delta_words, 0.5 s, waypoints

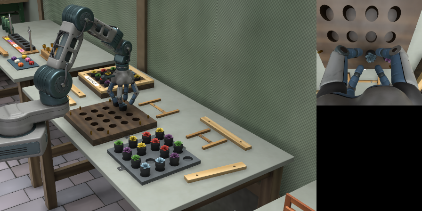R -154 818 1819, 0 100 0, 18 0 98, 56, tips 0 -37 158, 37 0 158, 0 37 158, -37 0 158. Base. Camera 894, 1 42 91, 100 -1 0

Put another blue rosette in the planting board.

R right 36 up 24 near 101 tipaway 0 open 1i500500500m500500500r499500500 B500500500
